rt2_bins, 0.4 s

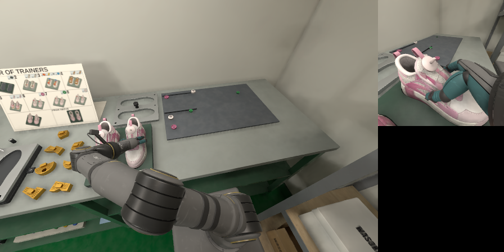R 426 304 884, 69 1 -72, 3 -100 1, 59, tips 17 6 105, 19 77 107, 4 79 104. Base. Head -12 48. Camera 14 142 1390, 66 -14 -74, -21 -98 0

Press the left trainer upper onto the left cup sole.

0 126 128 134 128 128 128 116 128 128 128 128 128 128 128 128 128 128 128 128 128 128
